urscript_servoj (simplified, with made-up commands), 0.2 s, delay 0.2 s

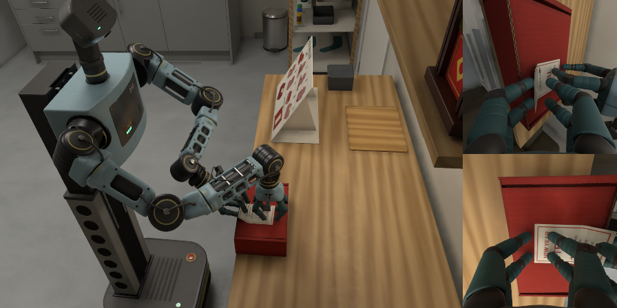R joints 56 18 -55 73 52 -98 -140, 549 -116 92, 2 0 -100, -100 -2 -2, 24, tips 19 -20 131, 19 20 131, -19 20 131, -19 -20 131. L joints 59 -2 -94 93 12 -92 -87, 458 -114 104, 73 -3 -68, 68 -4 73, 16, tips 19 16 131, 19 -16 131, -19 -16 131, -19 16 131. Torso joints 749. Base. Camera 622 -899 1033, -17 73 -66, 98 15 -8
right: servoj([0.9780, 0.3214, -0.9679, 1.2777, 0.8999, -1.7092, -2.4391])
right: rq_move(201)
right: set_thumb([0.019, -0.020, 0.131])
right: set_index([0.019, 0.020, 0.131])
right: set_middle([-0.019, 0.020, 0.131])
right: set_ring([-0.019, -0.020, 0.131])
left: servoj([1.0332, -0.0360, -1.6430, 1.6144, 0.2150, -1.6010, -1.5197])
left: rq_move(218)
left: set_thumb([0.019, 0.016, 0.131])
left: set_index([0.019, -0.016, 0.131])
left: set_middle([-0.019, -0.016, 0.131])
left: set_ring([-0.019, 0.016, 0.131])
set_torso([0.749])
set_base([0.000, 0.000, 0.0000])

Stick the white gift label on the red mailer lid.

right: servoj([0.9661, 0.3264, -0.9714, 1.2799, 0.8951, -1.6937, -2.4406])
right: rq_move(181)
right: set_thumb([0.019, -0.020, 0.132])
right: set_index([0.019, 0.028, 0.134])
right: set_middle([-0.019, 0.026, 0.133])
left: servoj([1.0279, -0.0383, -1.6487, 1.6135, 0.2106, -1.6016, -1.5144])
left: rq_move(251)
left: set_thumb([0.019, 0.007, 0.131])
left: set_index([0.019, -0.009, 0.131])
left: set_middle([-0.019, -0.008, 0.131])
left: set_ring([-0.019, 0.007, 0.131])
set_base([0.000, 0.000, -0.0001])
